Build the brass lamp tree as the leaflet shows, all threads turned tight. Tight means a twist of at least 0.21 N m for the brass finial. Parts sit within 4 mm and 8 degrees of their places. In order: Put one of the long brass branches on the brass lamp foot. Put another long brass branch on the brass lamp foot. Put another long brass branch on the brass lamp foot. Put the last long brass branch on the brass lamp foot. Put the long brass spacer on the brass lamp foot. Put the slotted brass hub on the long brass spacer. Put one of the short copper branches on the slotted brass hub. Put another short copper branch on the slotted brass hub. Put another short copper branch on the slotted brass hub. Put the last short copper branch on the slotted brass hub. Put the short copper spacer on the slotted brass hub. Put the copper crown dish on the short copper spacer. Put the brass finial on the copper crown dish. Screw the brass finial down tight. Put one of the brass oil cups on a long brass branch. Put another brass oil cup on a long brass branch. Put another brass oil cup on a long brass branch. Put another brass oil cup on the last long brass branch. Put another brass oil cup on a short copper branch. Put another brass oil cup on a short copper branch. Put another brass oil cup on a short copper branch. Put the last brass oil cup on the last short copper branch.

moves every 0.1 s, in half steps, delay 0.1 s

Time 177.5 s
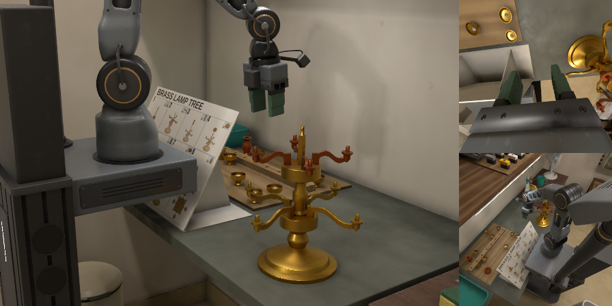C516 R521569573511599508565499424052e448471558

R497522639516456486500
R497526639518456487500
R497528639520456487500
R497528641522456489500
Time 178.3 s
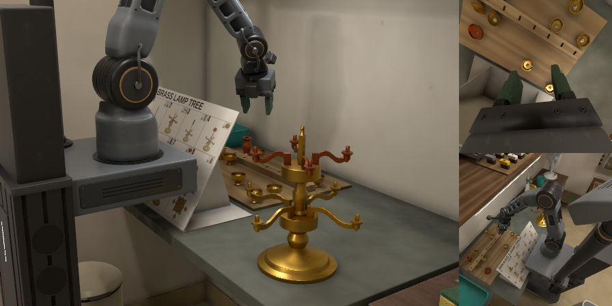C516 R519580631510591541597500477052e466476574

R493536637523458497500
R493538637522458499500
R493540635522460499500
R492542634520460501500
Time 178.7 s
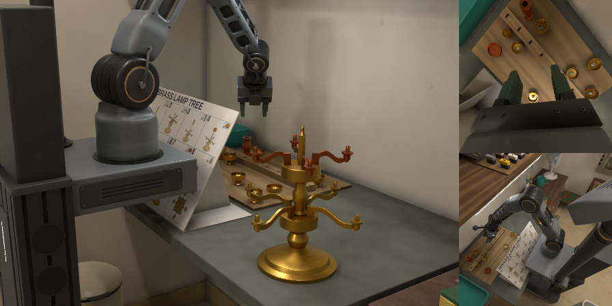C516 R517587659497584554600500506052e476486590

R492548632520462503500
R490552628519462505500
R491556622519464505500
R491562610517468505500
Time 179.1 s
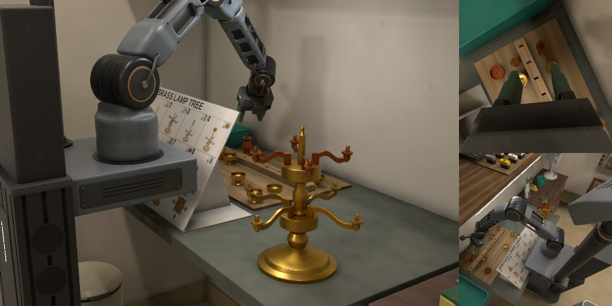C516 R515598686479577561594500533052e484505606

R494564590514474504500
R495558560510480503500
R499544532508486503500
R500526512506492503500
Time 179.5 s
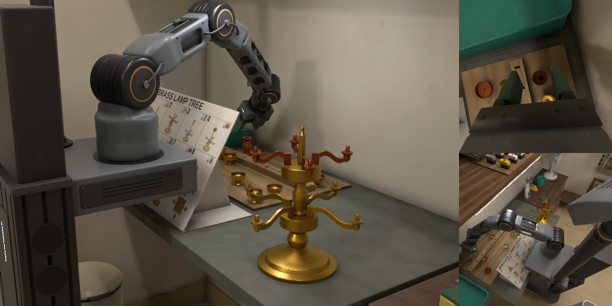C516 R513609700467572561588500548052e488523615

hold
hold
hold
hold
hold
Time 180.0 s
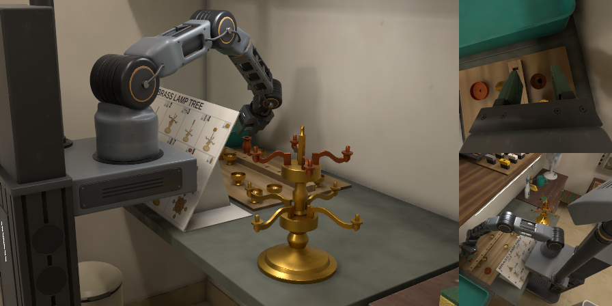C516 R514610700466571562587499549052e489525616

R502512500
R502522500
R500534500
R500534500
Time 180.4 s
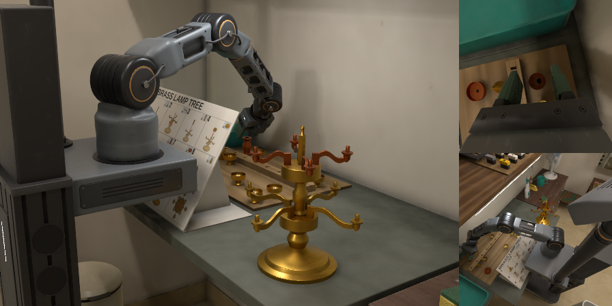C516 R514614700466571562587499549052e489528616

R500532500
R500524500
R500514498
hold
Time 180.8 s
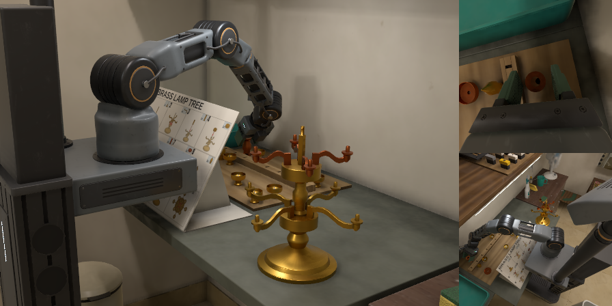C516 R514619700466571562587500549052e490532617

hold
R500500500500502500460
R500498500500502500460
R500498500500500500460
R500500500500500500460
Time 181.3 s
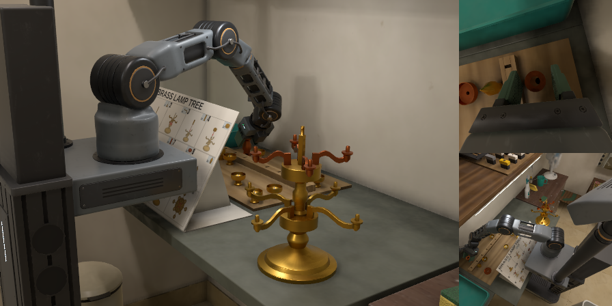C516 R514619700466571562588499548046e490532617

R500500500500500500460
R500500500
hold
hold
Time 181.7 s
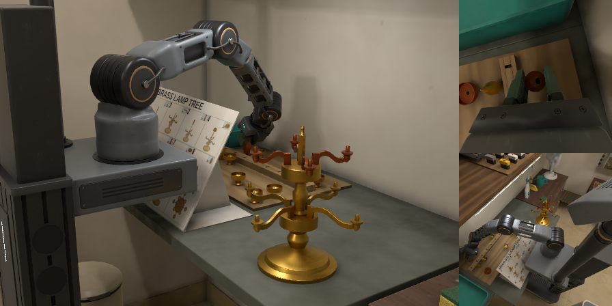C516 R514619700466571562588499548031e490532617

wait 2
R500480498500502500500
R499454494500504500500
R497422477500510498500
R495404457500516500500
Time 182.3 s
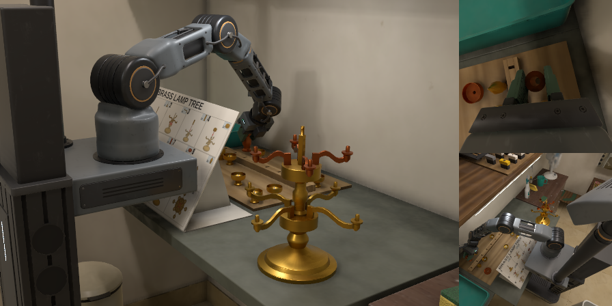C516 R514611698469571564589499545031e489523615

R494398434500520500500
R495402416500524500500
R493412402500526500500
R494420394500528502500
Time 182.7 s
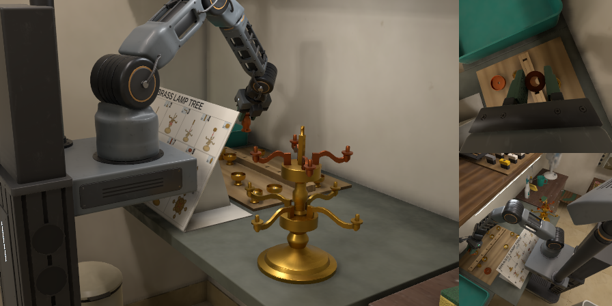C516 R512591682480570568596499529031e482498602

R497426388500528502500
R500432385498528502500
R502436381498530500500
R502442381500530500500
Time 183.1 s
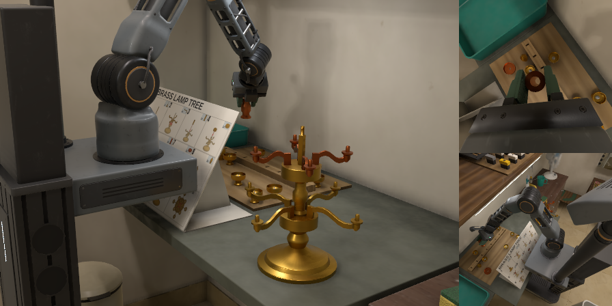C516 R512577658494571571600499509031e472481583

R507444378500532500500
R509448376500532500500
R511450376500532500500
R511452374500532502500
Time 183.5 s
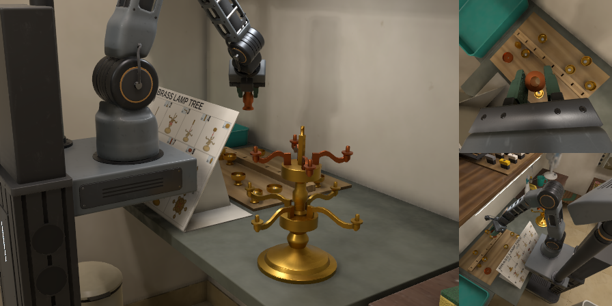C516 R514566633511570571599499486031e457472565

R513456375498532502500
R515458373498532500500
R520460372500534500500
R522462370500532500500
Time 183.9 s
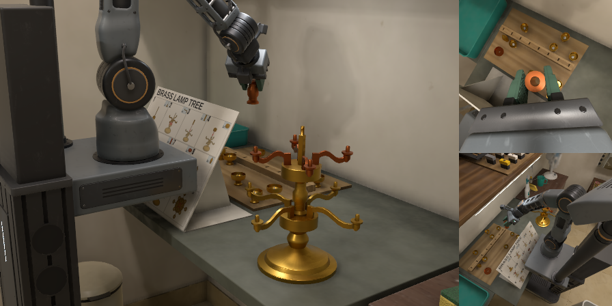C516 R517557606526570566593499463031e439471556

R524464370498532500500
R524466370498532502500
R526470370500532502500
R530472369500532500500
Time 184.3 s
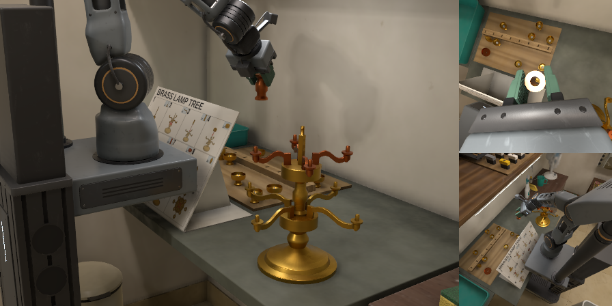C516 R521550579540570559582500443031e429472558

R532474369498530500500
R532476369498528500500
R533482365500528500500
R535488368500528500500
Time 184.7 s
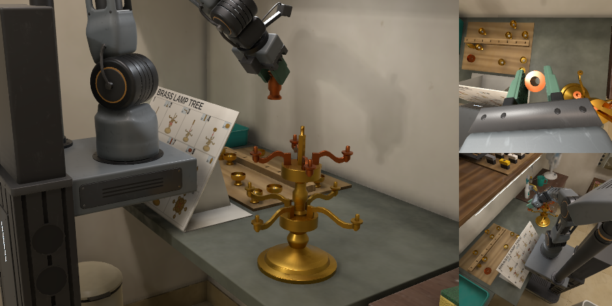C516 R527545552552570549569500428031e435471561

R534494372498526500500
R530502381498522502500
R524510407500518500500
R516512438500512500500
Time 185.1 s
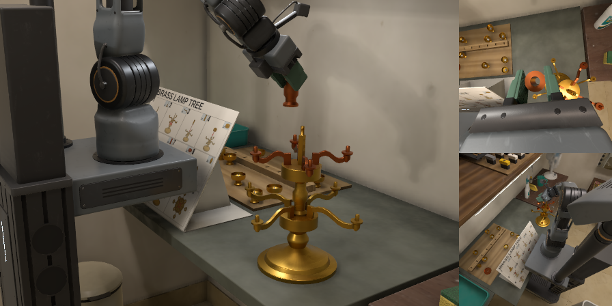C516 R533546529558571540557500418031e445470554

R507508469
hold
R500500498500502500500
hold
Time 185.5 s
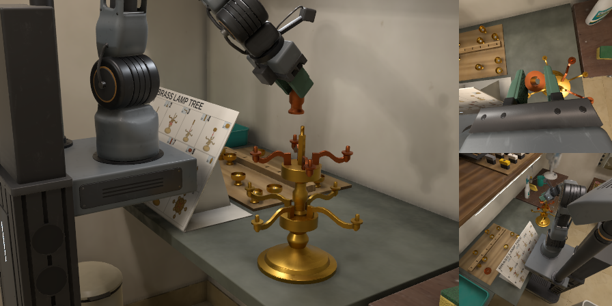C516 R534547525559571539555500416031e448471553

R501498496
R503500478
R505502456
R506504436
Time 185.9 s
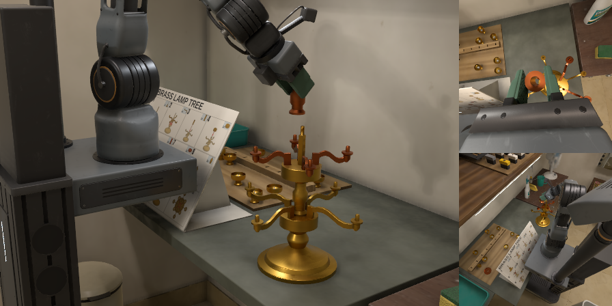C516 R535547521559571538555500416031e450471550

R505506428
R504512448
R502520474
R501528494
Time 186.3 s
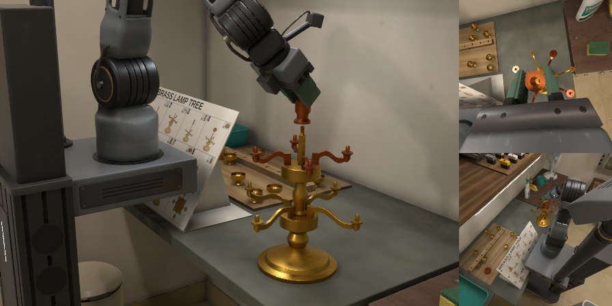C516 R536550510559571539555500416031e455473544

R500536500
R500542500
R500550500
R498558500
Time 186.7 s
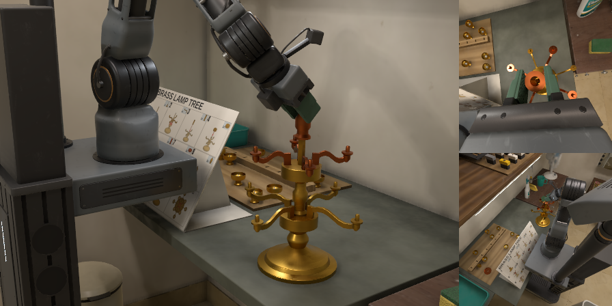C516 R536558510559571538555500416031e459474540

R498560500
R500546500
R500530502498500500513
R500512502
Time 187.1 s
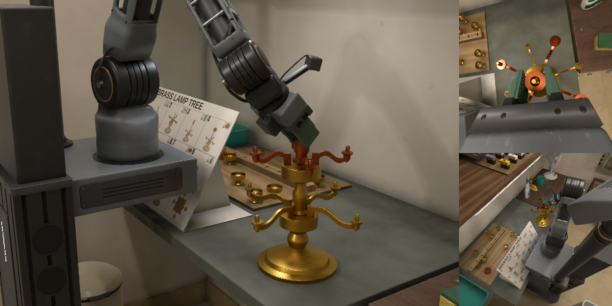C516 R536568510559571538555499416031e463476536

R498504502500500500500
hold
hold
hold
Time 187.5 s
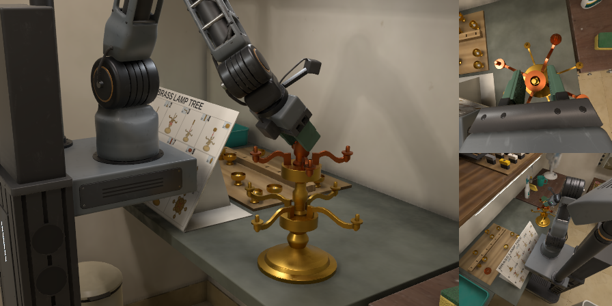C516 R535569510560571538555499416044e463476535

hold
hold
R500480500
R500460500500498500500
R500452510498492502500
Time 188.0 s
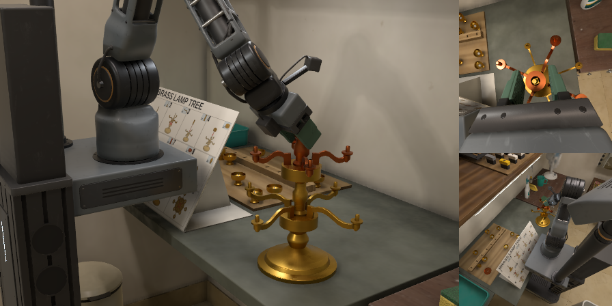C516 R535565510559571538555499417044e461475537

R503458523497486504530
R504468551497478506500
R502478581495468507500
R497490609493460507500
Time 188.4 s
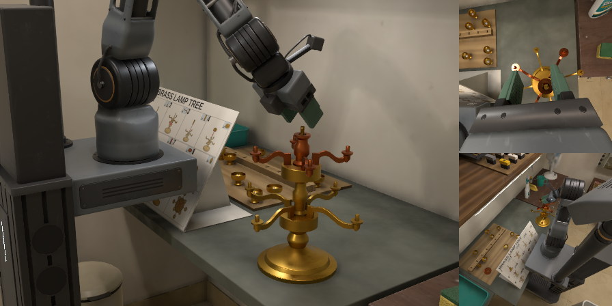C516 R536558520550574545567499426059e458473543

R493502626491454509500
R488512634489450508500
R485518635489446508500
R479524634487444506500
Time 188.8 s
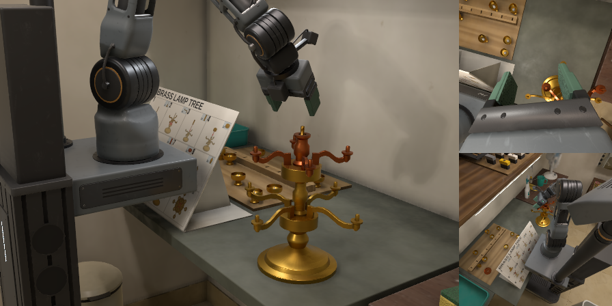C516 R534560547529580552589499453074e457472550

R476528630487444506500
R472530629485444504500
R468532627485442504500
R464534626486440502500
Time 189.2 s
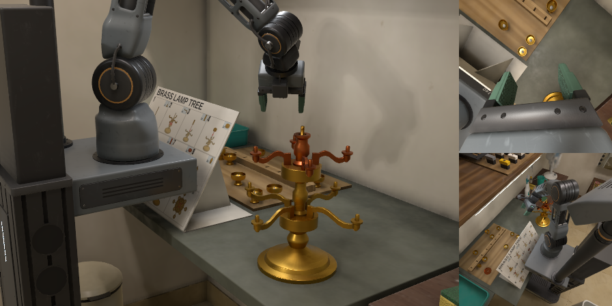C516 R528566574505587549600499492074e459472555

R463536624484440500500
R461540622484440498500
R459540619484440496500
R455542619487440494500
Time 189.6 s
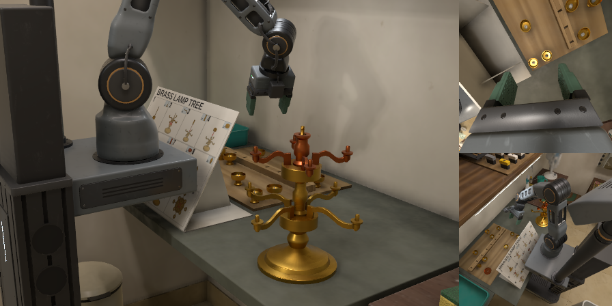C516 R521574599487592536594499535074e465474563

R454544616487440492500
R452546616487438490500
R450548614489440490500
R447550611490442488500
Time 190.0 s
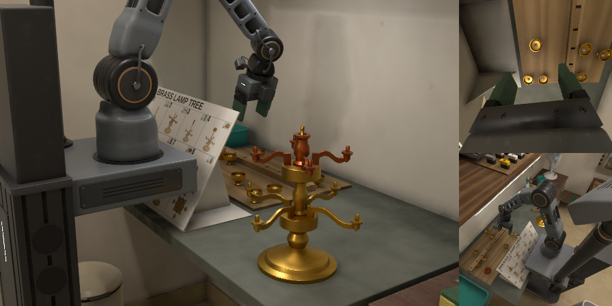C516 R511583623481596520570499571074e470478576

R445550609492442487500
R443552607494444487500
R441556606494444487500
R438560604496446485500
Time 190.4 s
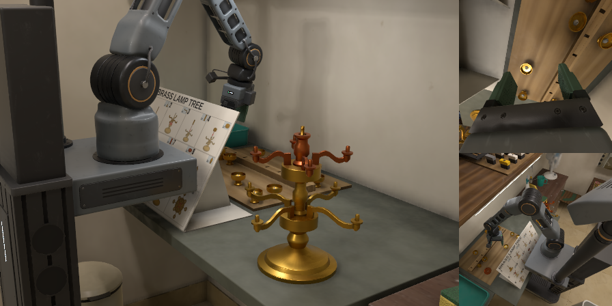C516 R499594645485599506536500593074e470485594

R436562601498448486500
R434566597500450486500
R435570591500452488500
R439576582502456488500
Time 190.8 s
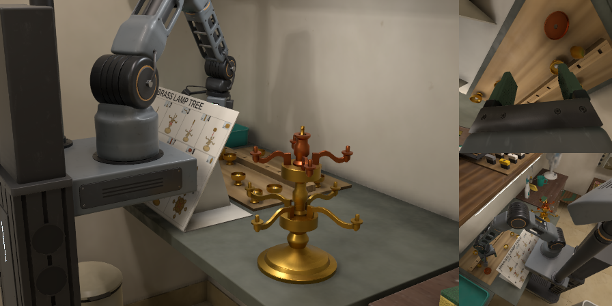C516 R486607665494600500501500600074e466497611

R447576567502460488500
R465566543503470492500
R483550522503480496500
R493528507502490498500
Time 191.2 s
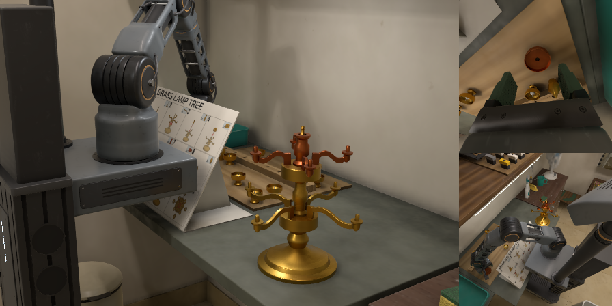C516 R478620675500600501478499598074e462508621

R498510502
hold
hold
hold
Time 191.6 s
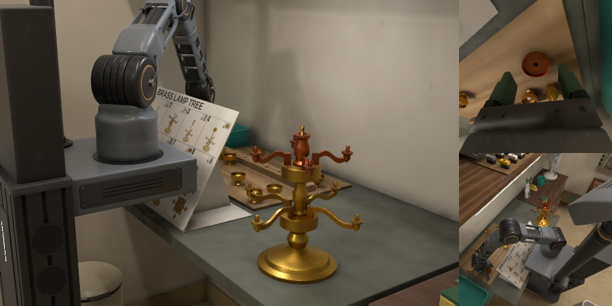C516 R477621676500600501477499597074e461508621

hold
R500512500
R500522502
R500532502
R500534500
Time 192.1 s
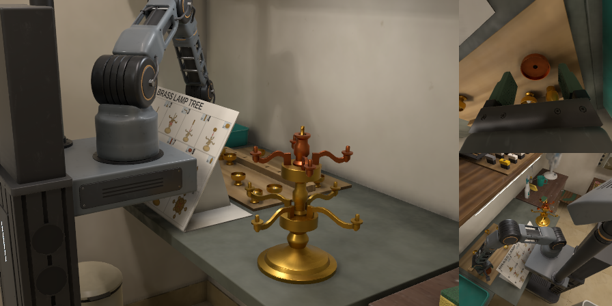C516 R477625676500600501477499597074e462511623

R500532500
R500524500
R500514500
hold
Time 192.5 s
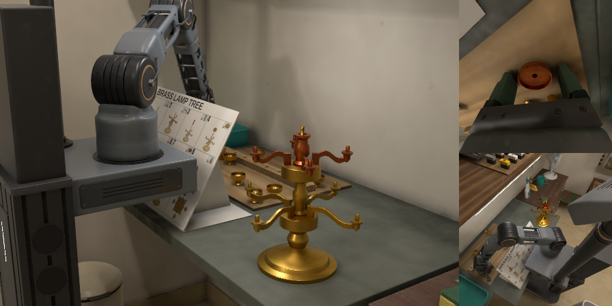C516 R477631676500600501477499597074e462515625

hold
R500498500500500500460
R500500500500500500460
R500500500500500500460
hold
R500498500500500500460
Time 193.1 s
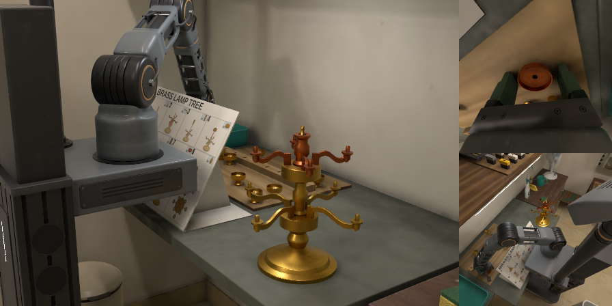C516 R477631676500600501477499597062e462515625

R500500498500500500460
R500500500500500500490
R500500500500500500490
R500500500500500500490
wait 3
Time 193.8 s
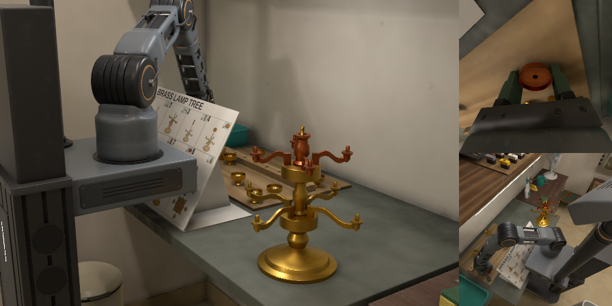C516 R477631676500600501477499597052e462515625

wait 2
R500476498500502500500
R503450494500506500500
R512418486500512500500
R523398471500516500500
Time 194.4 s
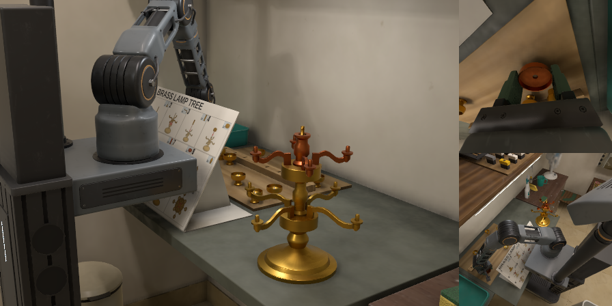C516 R478621674500600501481499598052e462508621

R534388451500520500500
R543392432498524500500
R551402419498528500500
R554410409498530500500
